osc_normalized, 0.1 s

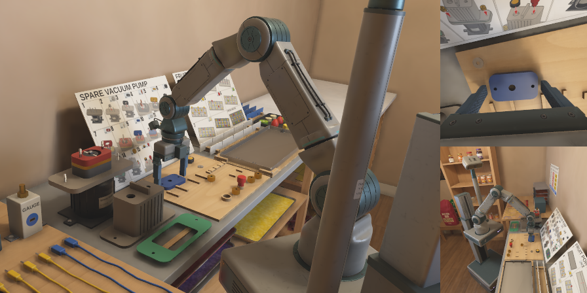R 559 197 29, 0 0 -100, 46 -89 0, 102. Base. Camera -482 594 563, 82 -44 -35, -44 -89 9

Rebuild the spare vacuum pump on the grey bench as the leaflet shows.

[0.001, 0.003, -0.012, 0.000, 0.000, 0.000, -0.86, 0.000, 0.000, 0.000]
